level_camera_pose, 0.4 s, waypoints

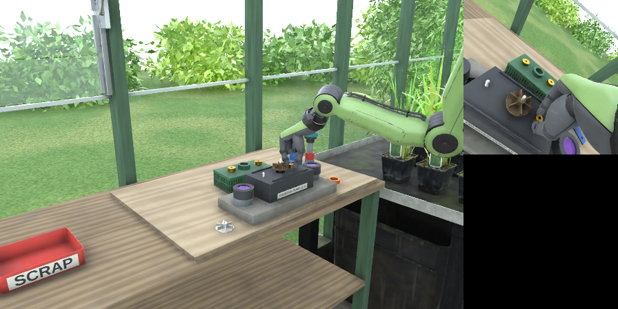R 168 374 1067, 0 100 0, -66 0 75, 5, tips 15 33 123, 16 61 125, 6 45 62, -10 43 55. Base. Camera 486, -1 31 95, 100 2 0
R542593517500600500434500575005t500500500i500500500m500500500r500500500 B500500500

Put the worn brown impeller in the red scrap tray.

R542593517500600500434500575016t500492500i500508500m500498506r500498505
